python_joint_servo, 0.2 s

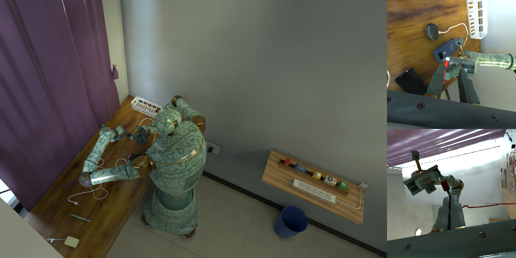R joints 89 22 -128 98 -97 -71 112, 407 72 421, -3 93 36, 0 36 -93, 2. L joints 82 62 -64 129 117 -69 76, 437 120 486, 16 -68 -72, -18 -73 66, 25. Torso joints 248. Base. Camera -570 743 2120, 35 -50 -80, -71 -69 12
right.servo_j([1.559, 0.383, -2.240, 1.712, -1.689, -1.237, 1.959])
right.gripper.move(0.002)
left.servo_j([1.431, 1.076, -1.116, 2.253, 2.035, -1.212, 1.326])
left.gripper.move(0.025)
torso.move(0.248)
base.move(0.000, 0.000, 0.000)

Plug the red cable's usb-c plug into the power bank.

right.servo_j([1.558, 0.383, -2.240, 1.712, -1.689, -1.238, 1.960])
right.gripper.move(0.000)
left.servo_j([1.276, 1.135, -1.063, 2.215, 2.100, -1.042, 1.086])
